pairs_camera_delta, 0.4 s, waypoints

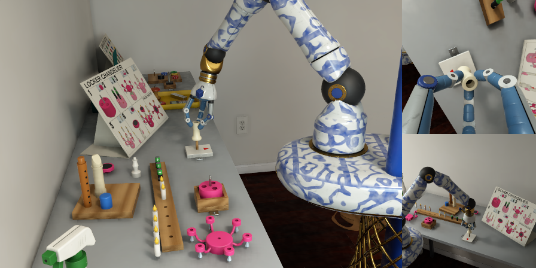R -16 -35 1484, -24 95 20, -73 -32 61, 22, tips 0 -19 146, 16 9 146, -17 10 146. Camera 623, -3 -93 -37

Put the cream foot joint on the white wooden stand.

position x=+0 y=+8 z=+3 grip=-14 thumb thumb_x=+0 thumb_y=+7 thumb_z=-3 index index_x=-10 index_y=-6 index_z=-5 middle middle_x=+11 middle_y=-6 middle_z=-5
